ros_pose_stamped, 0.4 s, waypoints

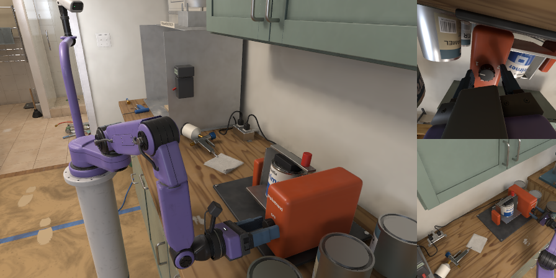R 392 -428 960, 100 0 0, 0 93 -36, 60. Camera 63 -869 1447, 34 84 -42, 93 -37 0
pose: {position: {x: 0.3917, y: -0.4282, z: 0.9598}, orientation: {x: -0.130, y: 0.695, z: -0.129, w: 0.696}}
gripper: {position: 0.0601}

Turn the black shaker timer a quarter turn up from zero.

pose: {position: {x: 0.3601, y: -0.4262, z: 0.9698}, orientation: {x: -0.131, y: 0.695, z: -0.129, w: 0.695}}
